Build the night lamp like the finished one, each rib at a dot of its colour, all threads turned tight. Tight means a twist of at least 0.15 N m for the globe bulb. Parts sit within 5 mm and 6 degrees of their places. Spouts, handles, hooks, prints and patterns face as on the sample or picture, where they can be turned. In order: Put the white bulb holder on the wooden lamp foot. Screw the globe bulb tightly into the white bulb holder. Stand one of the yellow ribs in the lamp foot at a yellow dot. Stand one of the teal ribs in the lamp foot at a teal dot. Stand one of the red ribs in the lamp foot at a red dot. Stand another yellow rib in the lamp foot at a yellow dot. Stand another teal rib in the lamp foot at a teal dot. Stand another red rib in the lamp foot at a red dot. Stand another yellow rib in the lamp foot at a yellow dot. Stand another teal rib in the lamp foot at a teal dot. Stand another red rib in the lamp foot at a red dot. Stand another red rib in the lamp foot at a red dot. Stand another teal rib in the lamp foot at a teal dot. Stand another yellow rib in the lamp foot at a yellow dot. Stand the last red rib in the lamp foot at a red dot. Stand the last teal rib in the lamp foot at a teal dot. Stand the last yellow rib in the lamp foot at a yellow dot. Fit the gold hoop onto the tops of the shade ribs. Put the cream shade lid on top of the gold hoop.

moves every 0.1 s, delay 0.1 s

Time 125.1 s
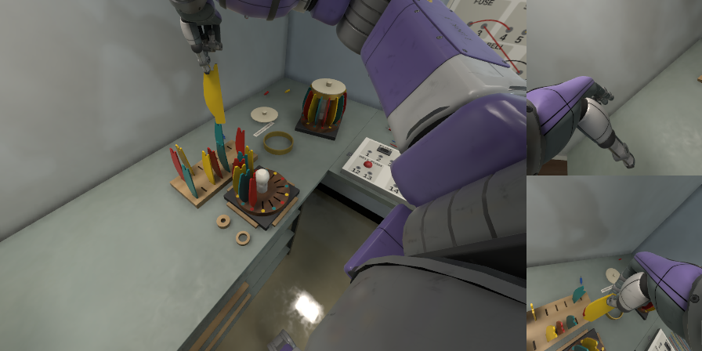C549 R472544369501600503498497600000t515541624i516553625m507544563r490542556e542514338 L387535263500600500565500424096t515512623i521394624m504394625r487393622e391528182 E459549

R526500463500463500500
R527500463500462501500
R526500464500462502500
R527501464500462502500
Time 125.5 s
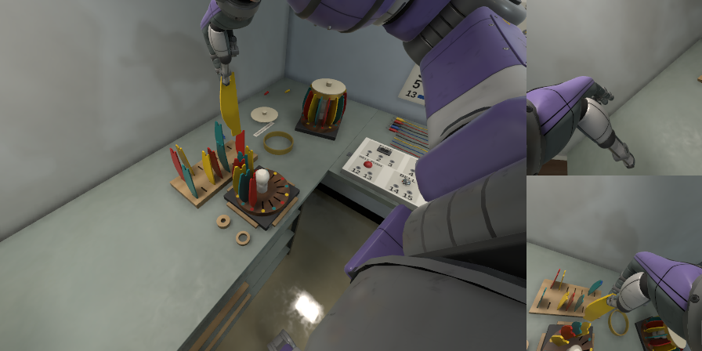C549 R484543353498600505445495583000t515541624i516553625m507544563r490542556e568518334 L387535263500600500565500424096t515512623i521394624m504394625r487393622e391528182 E459549

R527501464500462502500
R526503464500463502500
R525506465500463502500
R521515471499468502500
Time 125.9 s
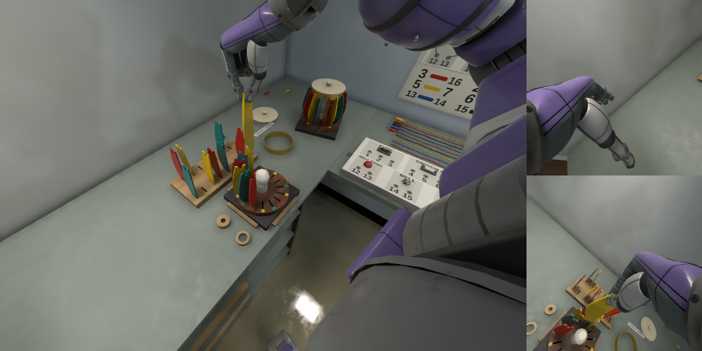C549 R496545337493600504409492541000t515541624i516553625m507544563r490542556e589523322 L387535263500600500565500424096t515512623i521394624m504394625r487393622e391528182 E459549

R517525477498475502500
R511536485499483501500
R506543493499491500500t504522491i504477490m500501500r500501500e512506487
R502546498499497500500e507506493
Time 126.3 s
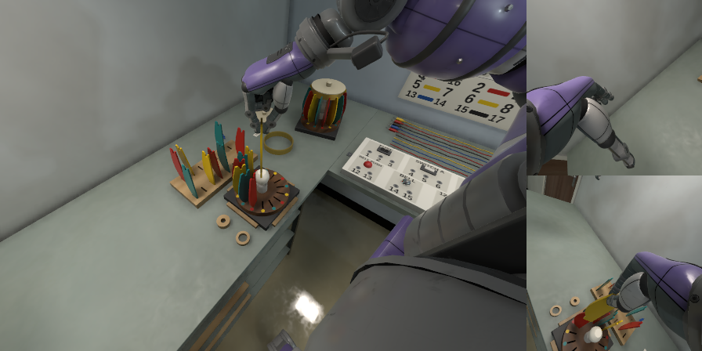C549 R502557328491600501401491509000t515541624i516553625m507544563r490542556e600526312 L387535263500600500565500424096t515512623i521394624m504394625r487393622e391528182 E459549

R500546500e504505495
R500542500
R501538500
R500527500
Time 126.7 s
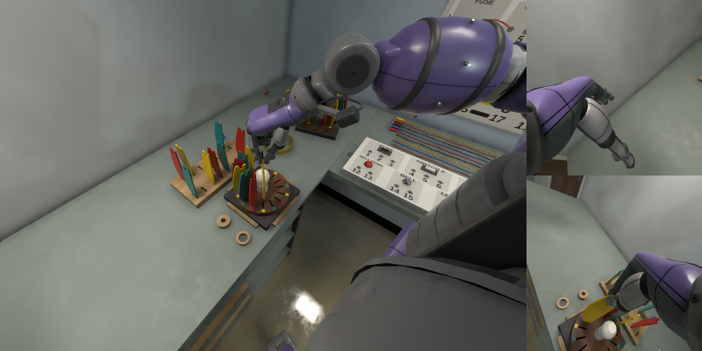C549 R502576327491600500401491508000t515541624i517553626m507545563r490543556e603528309 L387535263500600500565500424096t515512623i521394624m504394625r487393622e391528182 E459549

R500517500
R500508500
hold
hold
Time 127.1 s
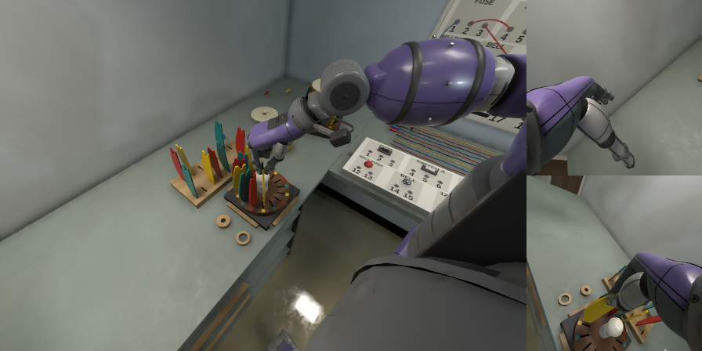C549 R502582327491600500401491508000t515541624i517553626m507545563r490543556e602528309 L387535263500600500565500424096t515512623i521394624m504394625r487393622e391528182 E459549

hold
Rt505522490
hold
hold
R500501502
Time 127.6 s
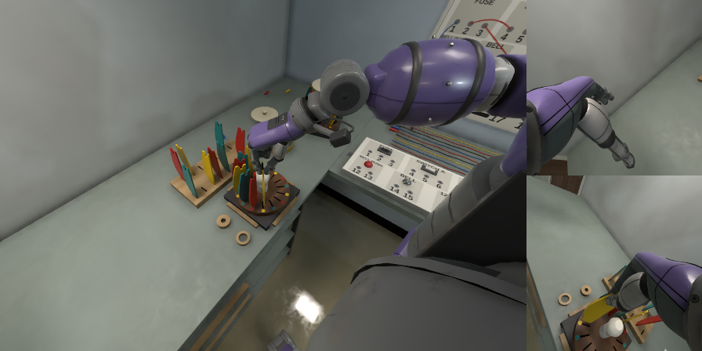C549 R502582327491600500401491508000t516541624i517554626m507545563r490543556e602528309 L387535263500600500565500424096t515512623i521394624m504394625r487393622e391528182 E459549

R499503504
R499507506500501500500
R499509508500502500500
R499510506500502500500
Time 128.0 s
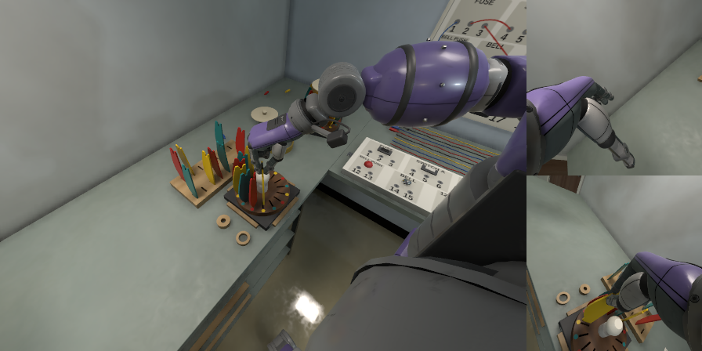C549 R502584329491600500401491509000t516541624i517554626m507545563r490543556e602528310 L387535263500600500565500424096t515512623i521394624m504394625r487393622e391528182 E459549

R499510504
R500510502
R500510500
R500510500
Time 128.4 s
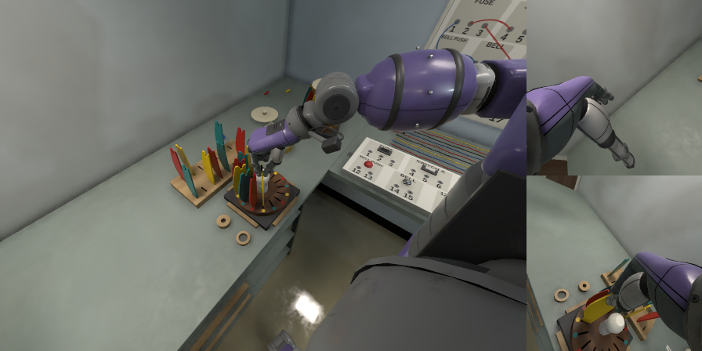C549 R502589331491600501401491511000t516541624i517554626m507545563r490543556e601529311 L387535263500600500565500424096t515512623i521394624m504394625r487393622e391528182 E459549

R500509500
R500507500
R500504500
hold
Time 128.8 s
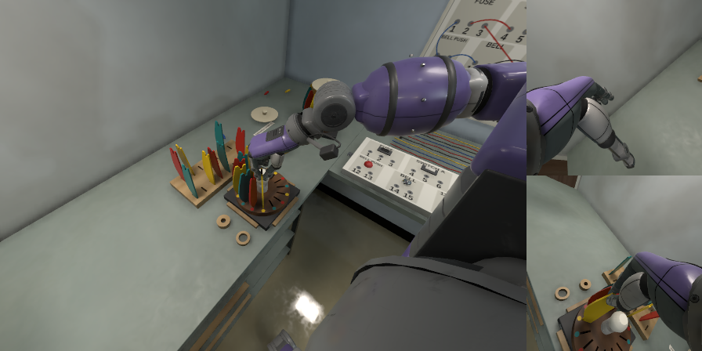C549 R502592331490600501401490511000t516541624i517554626m507545563r490543556e600529312 L387535263500600500565500424096t515512623i521394624m504394625r487393622e391528182 E459549

R500501500
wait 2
R500503500t505523490i504475488
R500504500
R501507500
R501510500501500501500
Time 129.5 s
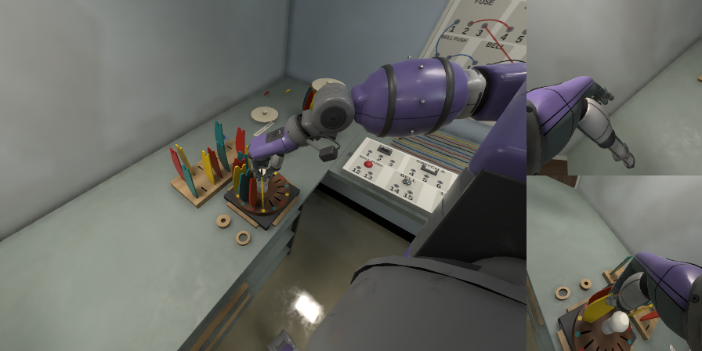C549 R502593331490600501401490511000t515541624i516554626m507545563r490543556e600529312 L387535263500600500565500424096t515512623i521394624m504394625r487393622e391528182 E459549

R502511500
R502511500
R502510500
R501508500
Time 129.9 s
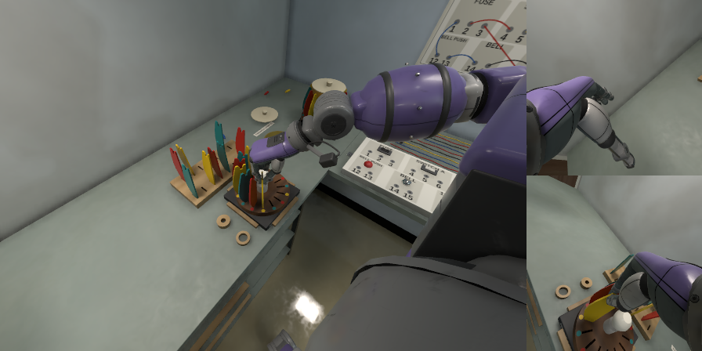C549 R502596331489599502401489511000t515541624i516554626m507545563r490543556e600529312 L387535263500600500565500424096t515512623i521394624m504394625r487393622e391528182 E459549

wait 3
R501504501t503512496i502487495
R501503501t499500500i500499500
R501502501t500499500i500501500
R501500501t500498500i500501500
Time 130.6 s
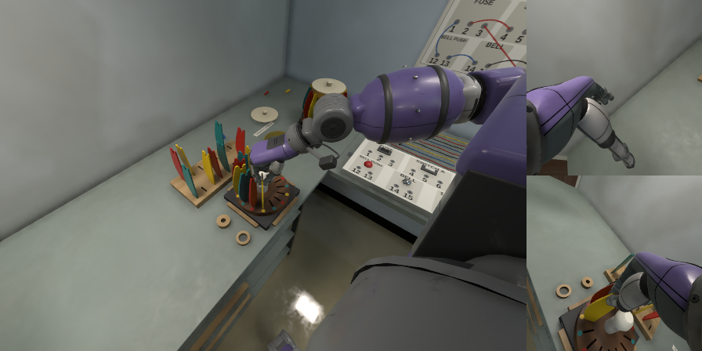C549 R502597330489599502401489510000t515540624i516554626m507545563r490543556e600529312 L387535263500600500565500424096t515512623i521394624m504394625r487393622e391528182 E459549

R501494501i500501499
R500487501t501498500i500502500
R499478502500502501500t500495500i499505499m500498503r500499504
R497471504499505501500m500498504r500499505
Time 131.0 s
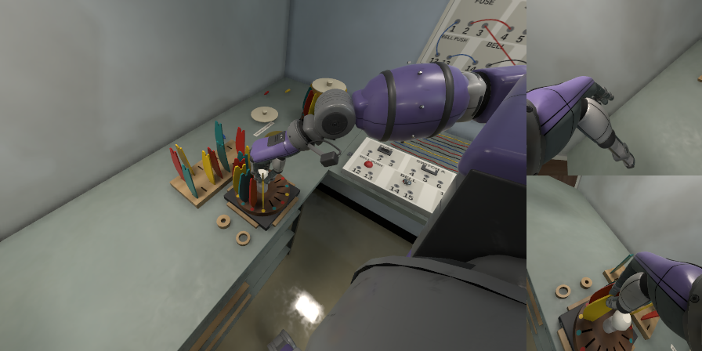C549 R502594331490599502401489511000t515538624i516556626m507545563r490543556e601529312 L387535263500600500565500424096t515512623i521394624m504394625r487393622e391528182 E459549

R493474511499511500500t500497500i500503500m500499507r500499505
R489482519498517499500i500501500r500499505
R484491526497525499500r500499505
R480497532497531499500m500500502r500499504
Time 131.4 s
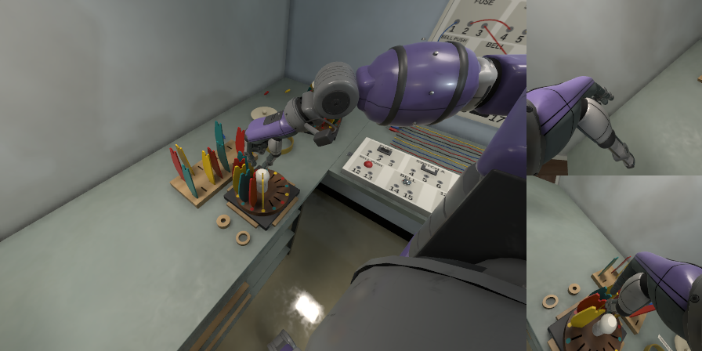C549 R499583336490599501404490526003t515534624i516561626m507543570r490542562e600528313 L387535263500600500565500424096t515512623i521394624m504394625r487393622e391528182 E459549

R478499535498534500500m499500502
R478500537498535501500m499500502e466500528
R478500537498536501500m500500502
R478499537498535501500m500500502
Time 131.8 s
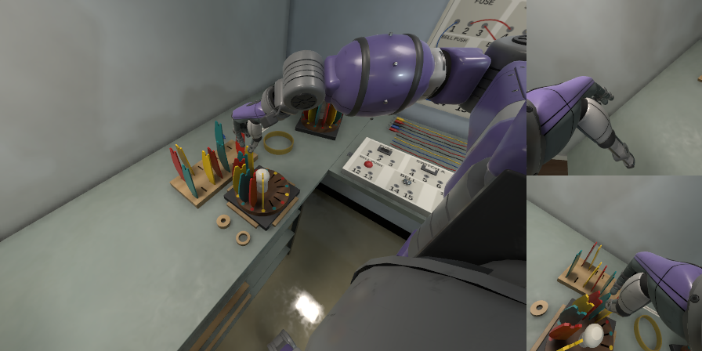C549 R491583350491600501428492569003t515534624i516560625m506543572r490541566e588530324 L387535263500600500565500424096t515512623i521394624m504394625r487393622e391528182 E459549

R478501536497535501500
R478501536498535502500
R478501536499536502500
R478501536499536502500
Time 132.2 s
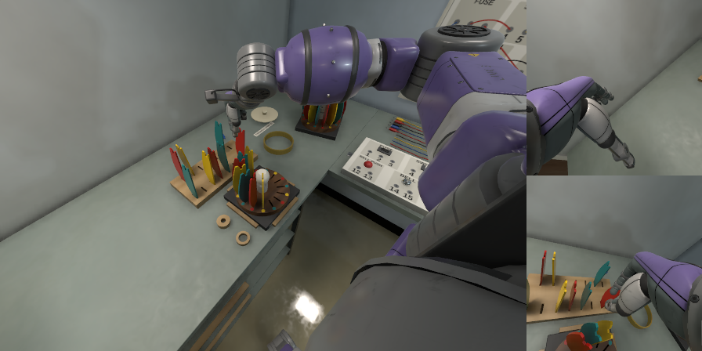C549 R481582366489599502473495596003t515534624i516560625m506543574r490541566e569530334 L387535263500600500565500424096t515512623i521394624m504394625r487393622e391528182 E459549

R478501536499536502500e444500511
R478502536499535502500e443499507
R478501536500534503500
R479502535500534503500
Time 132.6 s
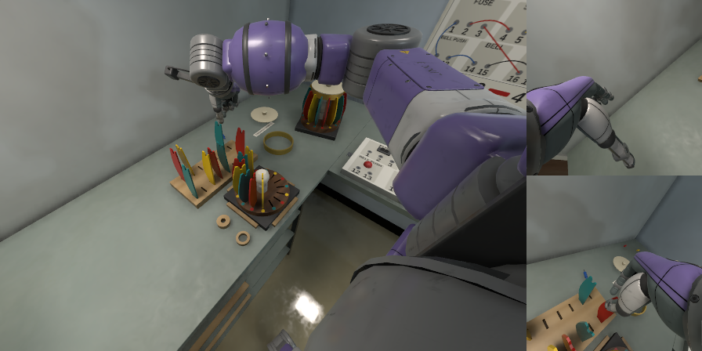C549 R472583382488599506525497597003t515534624i516560625m506543574r490541566e545531339 L387535263500600500565500424096t515512623i521394624m504394625r487393622e391528182 E459549

R482502529500529502500
R485507523501524501500
R490513515501516501500
R495519509501509501500
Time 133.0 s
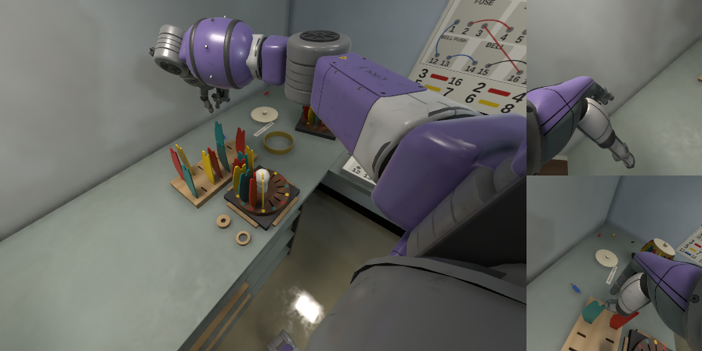C549 R463584396488599511565499576003t515534624i516560625m506543574r490541566e520533337 L387535263500600500565500424096t515512623i521394624m504394625r487393622e391528182 E459549

R498525505
R500527501
R500525500
R500520500t500503500i500498500
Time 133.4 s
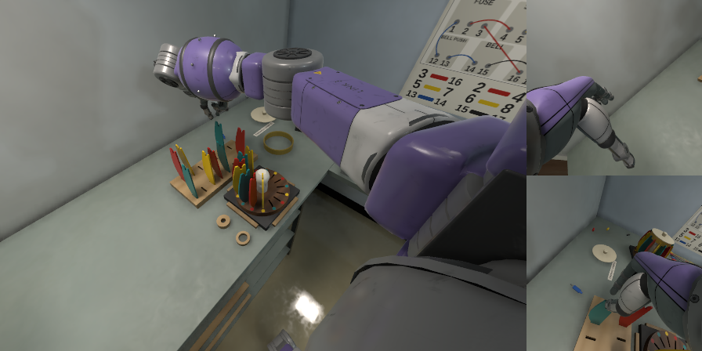C549 R462594398488598513571499570003t515534624i516560625m506543574r490541566e514538334 L387535263500600500565500424096t515512623i521394624m504394625r487393622e391528182 E459549

R500515500t500505500i500496500
R500509500i500496500
R500504500t500505500i501496500
Rt500504500i501496500
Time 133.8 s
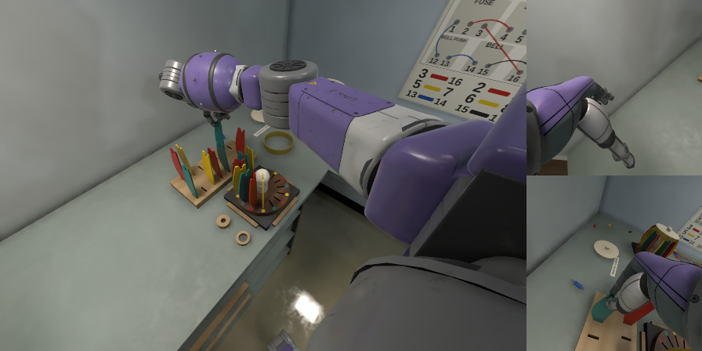C549 R462600398488598513571499571000t515538624i516557625m506543574r490541566e513542333 L387535263500600500565500424096t515512623i521394624m504394625r487393622e391528182 E459549

Rt500504500i501495500
Rt500507497i501493497m500500499
R500500500t501515493i502485493m500500497r500500497
R500495500t503522489i504479489e499494501
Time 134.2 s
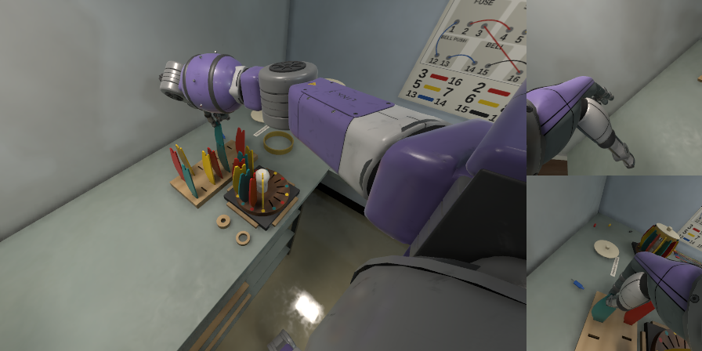C549 R462600398488598513571499571000t515540625i517555626m506543574r490541566e513542333 L387535263500600500565500424096t515512623i521394624m504394625r487393622e391528182 E459549

R501487500m500500497r500500497e502489503
R503473500500499500500t503521491i504480491m500500497r500500497
R505462498500496500500m500500497
R509450493500489500500m500500497r500500497
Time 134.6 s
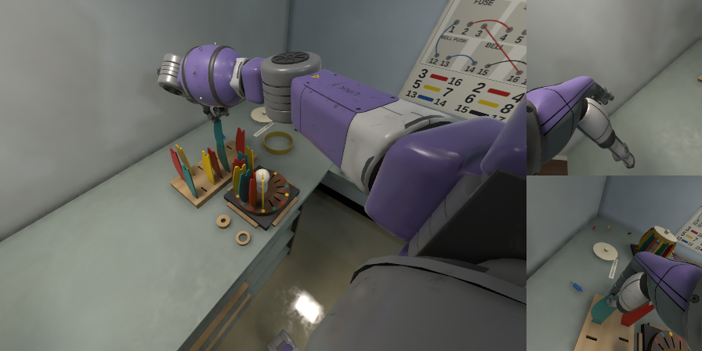C549 R463595398488598513570499571000t515541623i516554625m506543570r490541562e515538334 L387535263500600500565500424096t515512623i521394624m504394625r487393622e391528182 E459549

R515446486500481499500
R520444478500473499500m500500497r500501497e559473510
R524442472500467499500e567474504
R526446469500464500500m500500497r500501498e565481498
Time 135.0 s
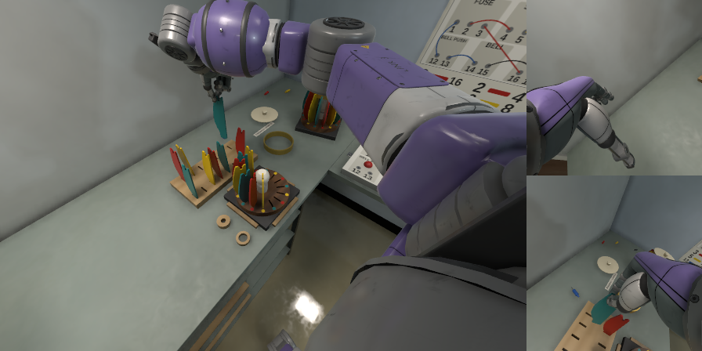C549 R468571392486598511549498587000t515541623i516554625m506543567r490541559e534527339 L387535263500600500565500424096t515512623i521394624m504394625r487393622e391528182 E459549

R525449469500463500500e562485492
R525460468500462499500m500501498r500501499e558491488
R524471468500462500500e553497485
R523486467500462500500e548503483
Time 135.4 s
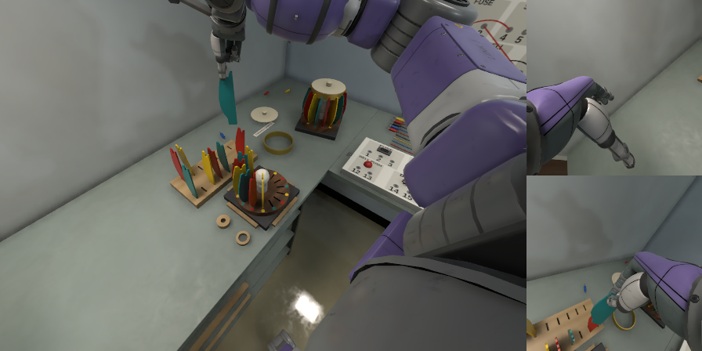C549 R479551378483598503497496600000t515541623i516554625m506544564r490542557e561521336 L387535263500600500565500424096t515512623i521394624m504394625r487393622e391528182 E459549

R522494467500462501500
R521498468500463501500
R522499467500462501500
R521500466500462501500
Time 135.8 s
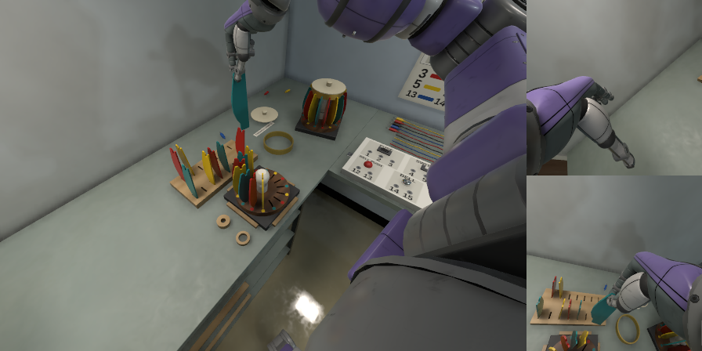C549 R489546364483598495445495583000t515541623i516554625m506545564r490543556e581523328 L387535263500600500565500424096t515512623i521394624m504394625r487393622e391528182 E459549

R521500467500462501500
R521500467500462501500
R522501467500462501500
R521501467500463501500
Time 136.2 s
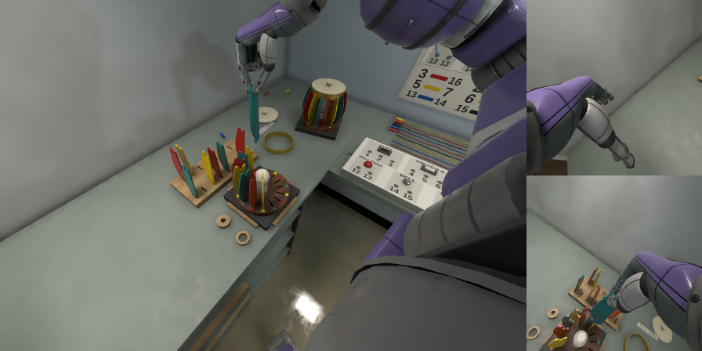C549 R498547349488598488409494541000t515541623i516554625m506545564r490543556e592525320 L387535263500600500565500424096t515512623i521394624m504394625r487393622e391528182 E459549

R520504468499464501500
R518513472499468501500
R515522476499472501500
R510533484499481500500
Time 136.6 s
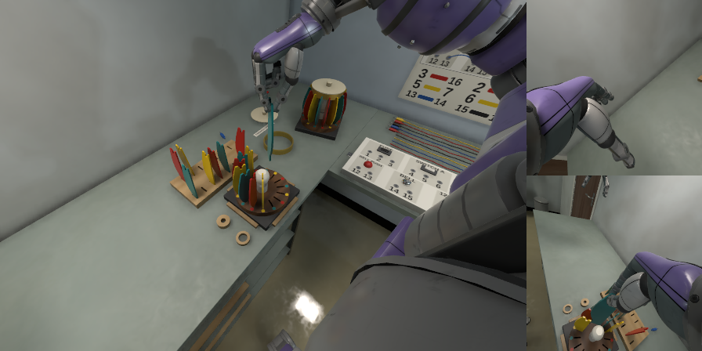C549 R507549335494598484401492490000t515541623i516554625m506545564r490543556e596526316 L387535263500600500565500424096t515512623i521394624m504394625r487393622e391528182 E459549

R506541491499489500500
R503545496499495500500
R501544500
R500541500
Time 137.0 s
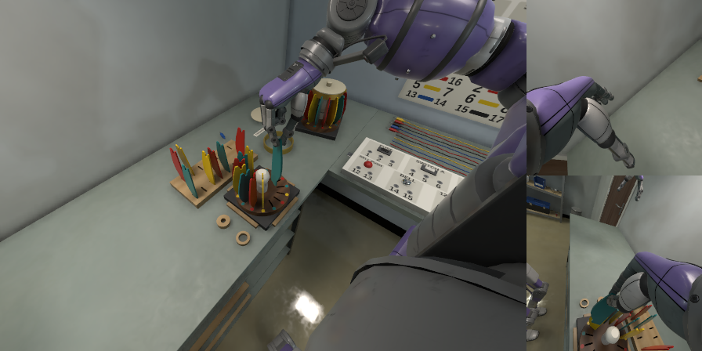C549 R511566330497598481405492470000t515541623i516554625m506545564r490543556e598527314 L387535263500600500565500424096t515512623i521394624m504394625r487393622e391528182 E459549

R499534500
R500525500
R500516500
hold
